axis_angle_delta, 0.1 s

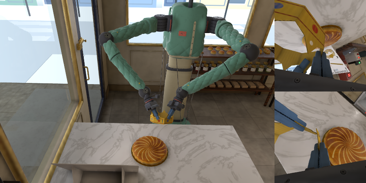R 816 -209 145, 57 52 -64, 82 -39 41, 1. L 803 -134 147, 65 -42 -63, 74 54 41, 1. Base. Camera 1921 -239 1083, -83 -9 -55, -12 99 1

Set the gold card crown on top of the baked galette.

right position: 0.0 0.0 0.1; rotation: 0.91 -0.10 0.40 0.3; gripper: 0.0
left position: 0.3 -0.6 -0.1; rotation: 0.49 0.62 0.61 0.4; gripper: 0.0
base: 0.0 0.0 0.0
